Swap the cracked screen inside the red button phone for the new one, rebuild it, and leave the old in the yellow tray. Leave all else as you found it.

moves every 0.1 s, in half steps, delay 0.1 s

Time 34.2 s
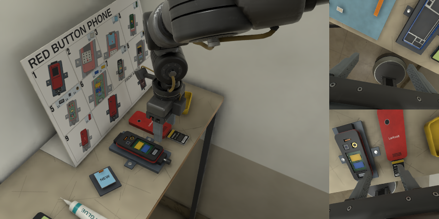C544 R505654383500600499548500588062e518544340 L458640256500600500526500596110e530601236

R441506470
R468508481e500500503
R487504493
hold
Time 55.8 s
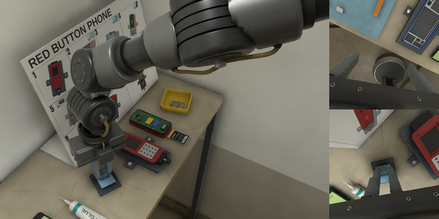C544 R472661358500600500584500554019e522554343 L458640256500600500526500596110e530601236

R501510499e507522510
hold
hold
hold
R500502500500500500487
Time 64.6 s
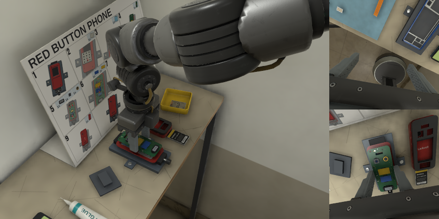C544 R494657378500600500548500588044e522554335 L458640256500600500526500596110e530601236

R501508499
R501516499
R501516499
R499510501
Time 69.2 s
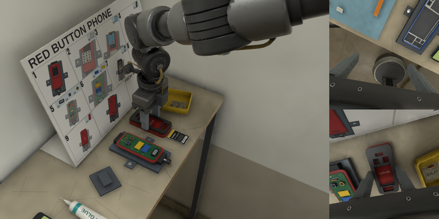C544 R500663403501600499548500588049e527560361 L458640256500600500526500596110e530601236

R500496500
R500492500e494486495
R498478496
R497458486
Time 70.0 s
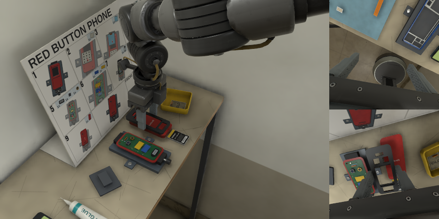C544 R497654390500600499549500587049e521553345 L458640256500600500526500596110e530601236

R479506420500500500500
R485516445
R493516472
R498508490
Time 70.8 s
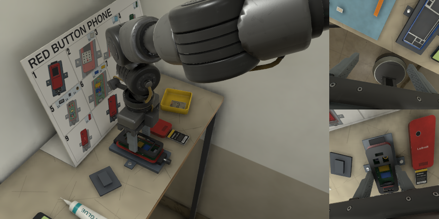C544 R494656378500600499549500587049e521553335 L458640256500600500526500596110e530601236

R499516501
R501518501
R500512500
R500508500501500501500
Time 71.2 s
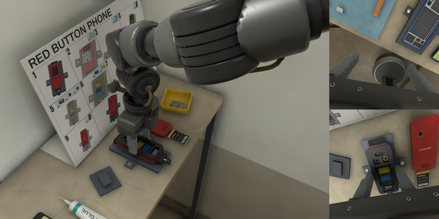C544 R494659378500600499549500587049e522555337 L458640256500600500526500596110e530601236

R500504500e499498501
R500502500
R500502500
hold
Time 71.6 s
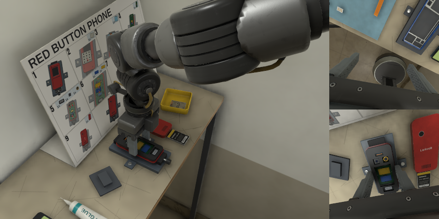C544 R494659378500600500548500587049e522555337 L458640256500600500526500596110e530601236

hold
R500508500
R500514500
R500518500
R500522500
R500516500
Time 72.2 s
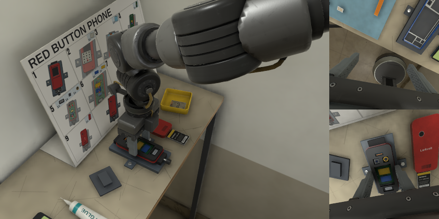C544 R494660378499600500548500587049e522555337 L459640255500600500526500596110e530601236

R500506500
R500502500
R500496500
hold
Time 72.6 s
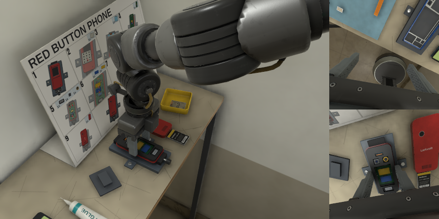C544 R494660378500600500548500587049e522555336 L458641256500600500526500596110e530601236

hold
R500496500500500500510
R500496500500500500508
hold
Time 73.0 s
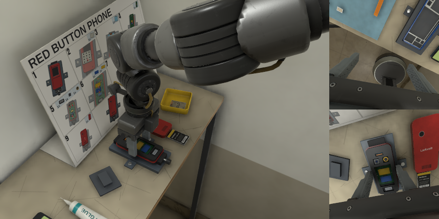C544 R494659378499600500548500587059e522555336 L458640256500600500526500596110e530601236

hold
R500498500
R500488500
R504476501
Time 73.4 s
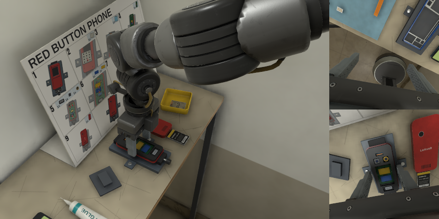C544 R493658378500600500548500587057e522554336 L458640256500600500526500596110e530601236

R522472509
R543478521499500499485
R571486536
R588494546e502506507
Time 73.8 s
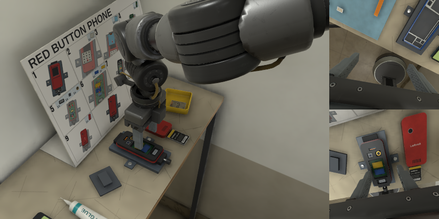C544 R501654382500600500548500587046e521553334 L458640256500600500526500596110e530601236

R594506549e505514515
R586514545e508522524
R562520530e509524519
R535522516e509520514
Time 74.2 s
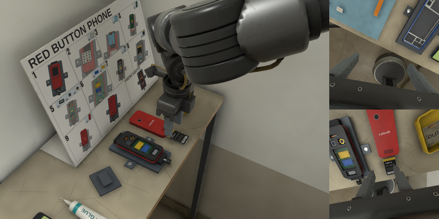C544 R518656391500600500549500587042e523557338 L458640256500600500526500596110e530601236

R512518505e506512505
hold
hold
R501498501
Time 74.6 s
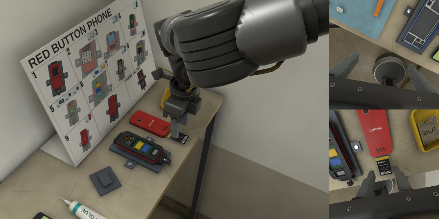C544 R519658392500600500548500587042e523558339 L458640256500600500526500596110e530601236

hold
R500512500
R500538500501498501500
R500546500
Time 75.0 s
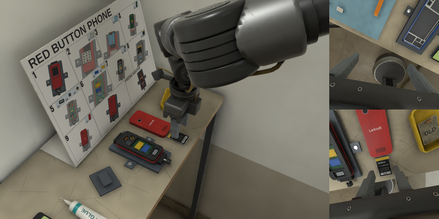C544 R519661392500600500548500588042e524560340 L458640256500600500526500596110e530601236

R500534500
hold
R501504499
hold
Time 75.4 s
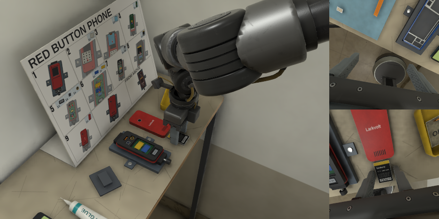C544 R520666392500600500548500588042e525563341 L458640256500600500526500596110e530601236

R499500499500500500482
hold
R500500500
hold
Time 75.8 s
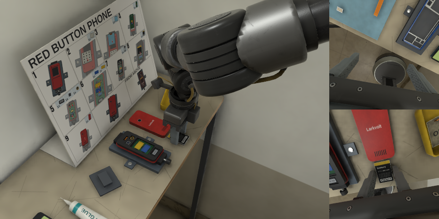C544 R519666392500600500548500588033e525563341 L458640256500600500526500596110e530601236

hold
hold
R500496500
R500490500
R496474499
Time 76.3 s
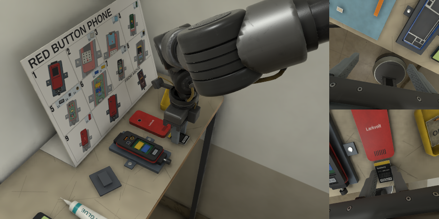C544 R519665392500600500548500588033e525563340 L458640256500600500526500596110e530601236

R490452493
R470442480
R438446461e479448470
R416466446
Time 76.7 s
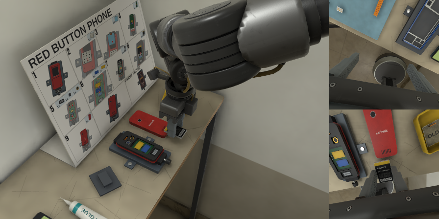C544 R513655388499600500548500588033e522555336 L458640256500600500526500596110e530601236

R405486444
R419504452
R442514465e499494499
R471514481
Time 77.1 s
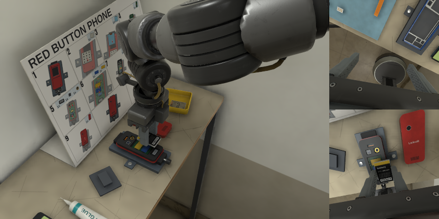C544 R497654378500600500548500588033e521552333 L458640256500600500526500596110e530601236

R487508493
hold
hold
hold
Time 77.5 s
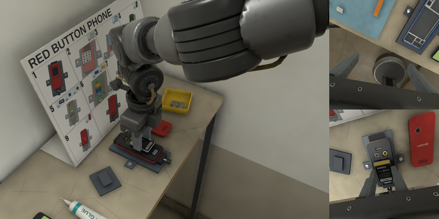C544 R495656377500600500548500588033e521552333 L458640256500600500526500596110e530601236

R501506499497502500500
R501512499493502499500
R500512500
R499510501
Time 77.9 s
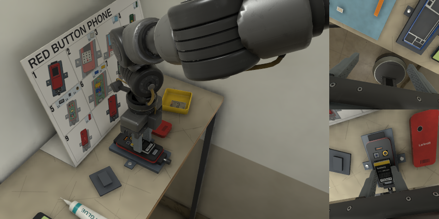C544 R495657377500600497549502587033e521553336 L458640256500600500526500596110e530601236

R500506503
R500502506
R500502503503500500500
R500504500506500500500
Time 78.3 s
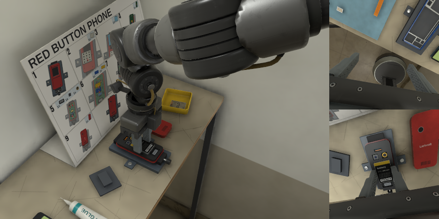C544 R495658377500600497549502587033e521554337 L458640256500600500526500596110e530601236

R501504499506500500500
hold
hold
R500502500500500500510
R500502500500500500508
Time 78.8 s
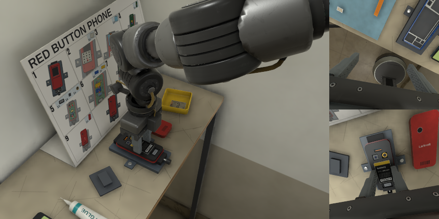C544 R495658377500600500549500587033e522554335 L458640256500600500526500596110e530601236

hold
hold
R501500499
R501490499
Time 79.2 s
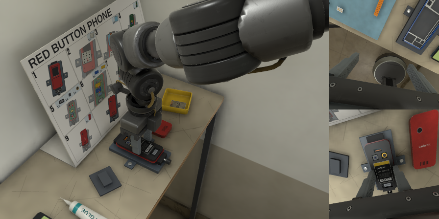C544 R495658377500600500549500587041e522554335 L458640256500600500526500596110e530601236

R501478501
R504474520
R507480542500500500525
R512488572
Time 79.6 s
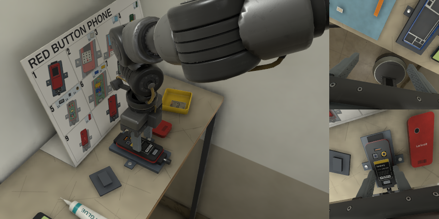C544 R496655379500600500549500587041e521552336 L458640256500600500526500596110e530601236

R516496589
R517506593e507508589
R516514583
R509520558
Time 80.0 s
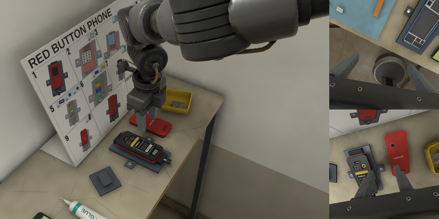C544 R499655397500600500549500587059e522553352 L458640256500600500526500596110e530601236

R507522531
R503514511
hold
R500500500
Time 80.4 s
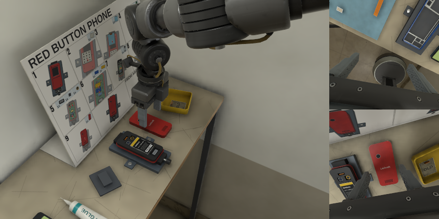C544 R500658403500600500548500587066e524556358 L458640256500600500526500596110e530601236

hold
hold
R500514503
R502530504
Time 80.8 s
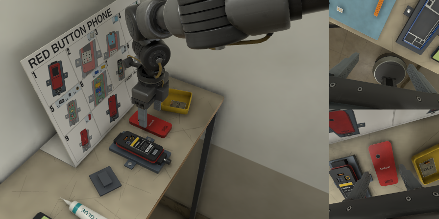C544 R500659403500600500549500587066e524556358 L458640256500600500526500596110e530601236

R503536503
R500530500
R500522500
R500512500
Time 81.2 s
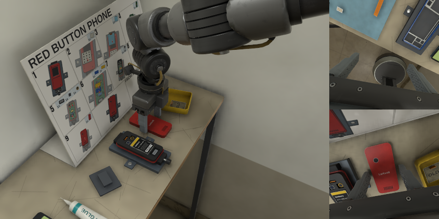C544 R500665403500600500549500587066e527561361 L458640256500600500526500596110e530601236

hold
R500502500
R500500500500498500478
hold
hold
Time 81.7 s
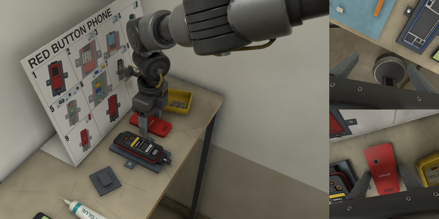C544 R500666403500600500548500588066e527561362 L458640256500600500526500596110e530601236

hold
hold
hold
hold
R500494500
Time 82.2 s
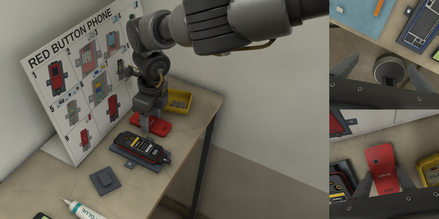C544 R500666403500600500548500588053e527561362 L458640256500600500526500596110e530601236

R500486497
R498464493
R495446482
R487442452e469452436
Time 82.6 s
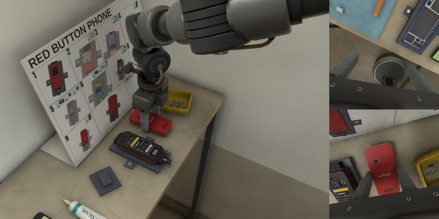C544 R499660402500600500548500588053e524557357 L458640256500600500526500596110e530601236

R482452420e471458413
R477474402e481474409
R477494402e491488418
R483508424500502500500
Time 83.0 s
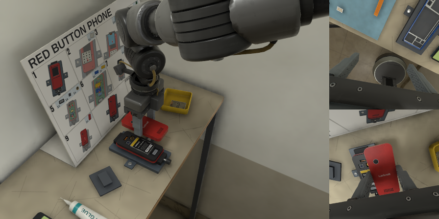C544 R495653384500600500548500588053e520551340 L458640256500600500526500596110e530601236

R488514454
R495512479
hold
R501500499
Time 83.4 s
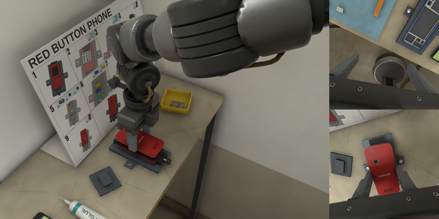C544 R494655378500600500549500587053e521552335 L458640256500600500526500596110e530601236

hold
hold
R500506500503498500500
R501514499
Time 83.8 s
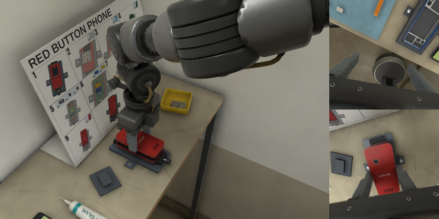C544 R494656378500600501548500588053e521552335 L458640256500600500526500596110e530601236

R501516499503500500500
R500510500
R497504503
R497504506
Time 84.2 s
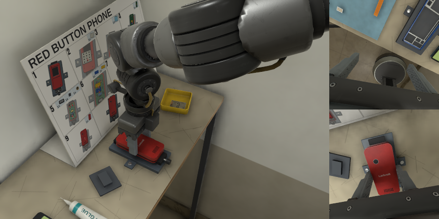C544 R494658378500600502548498588053e521553334 L458640256500600500526500596110e530601236

R500506503497500500500
R500510500
R501508499
hold
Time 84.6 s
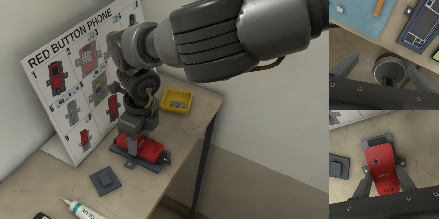C544 R494659378500600501548500588053e522554336 L458640256500600500526500596110e530601236

hold
hold
R500508500
R500512500
R500518500
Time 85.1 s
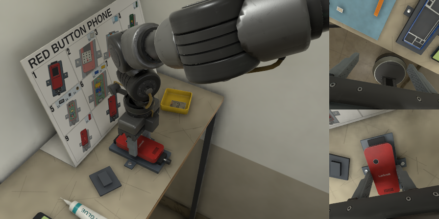C544 R494659378500600501548500588053e522555336 L458640256500600500526500596110e530601236

R500520500
R500514500499500499500
R500506500
R500500500
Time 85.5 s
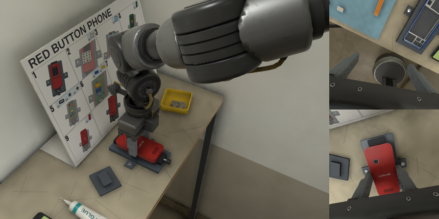C544 R494660378500600501548500588053e522555337 L459640256500600500526500596110e530601236

R500496500
hold
R500494500
hold
hold
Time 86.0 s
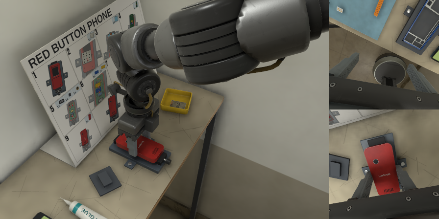C544 R494660378500600500548500588053e522555336 L458640256500600500526500596110e530601236

R500494500499500499510
R500494500499500499508
hold
R503502500500500500500
R503494500
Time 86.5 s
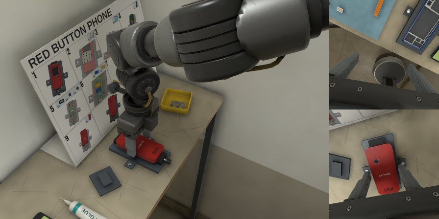C544 R494659378500600500548500588061e522554337 L458640256500600500526500596110e530601236

R501480499
R501462499
R501450499
R500434500e483436489
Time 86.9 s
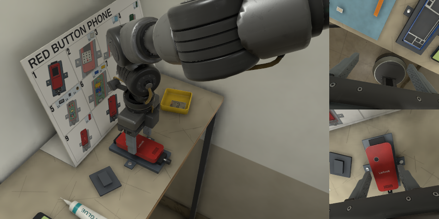C544 R494654378500600500548500588061e520550333 L458640256500600500526500596110e530601236

R504418498e474398498
R510408495e475372504
R521414487e483376501
R526430484e493396496
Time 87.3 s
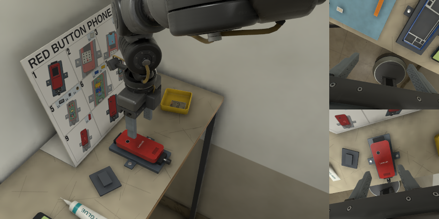C544 R495637377499600500548500588061e516527333 L458640256500600500526500596110e530601236

R525454485e498432496
R515476490e501464499
R507492496
hold
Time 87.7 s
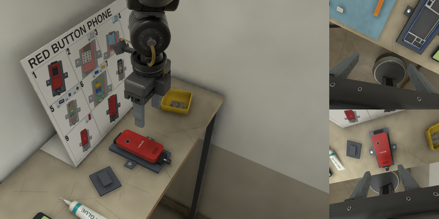C544 R499629375499600500548500588061e516518332 L458640256500600500526500596110e530602236

hold
hold
hold
hold
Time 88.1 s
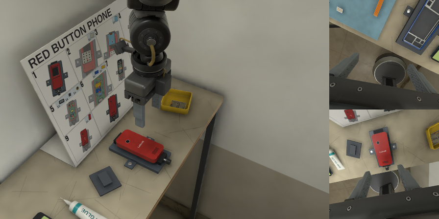C544 R499629375500600500548500588061e516518332 L458640256500600500526500596110e530601236

hold
hold
hold
hold
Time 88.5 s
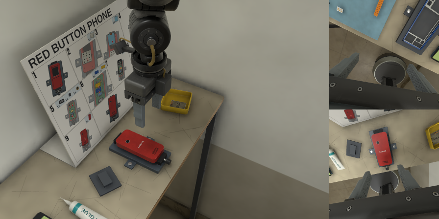C544 R499629375500600500548500588061e516518332 L458640256500600500526500596110e530602236

hold
hold
hold
hold
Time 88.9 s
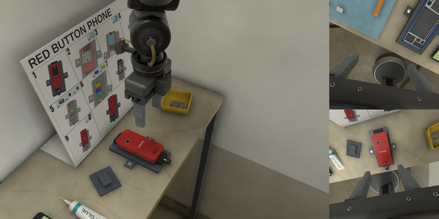C544 R499629375500600500548500588061e516518332 L458640256500600500526500596110e530602236

hold
hold
hold
hold
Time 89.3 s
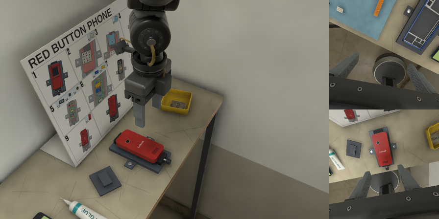C544 R499629375500600500548500588061e516518332 L458640256500600500526500596110e530602236

done
